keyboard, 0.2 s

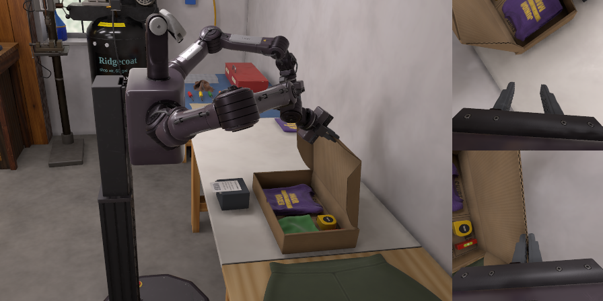R 382 536 1242, 79 54 28, 54 -84 10, 3. L 311 588 1638, 24 96 -17, -85 29 44, 46. Base. Camera 902, 2 43 90, 100 -4 0

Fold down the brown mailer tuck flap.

R> d6 f3 w1 i1 l5
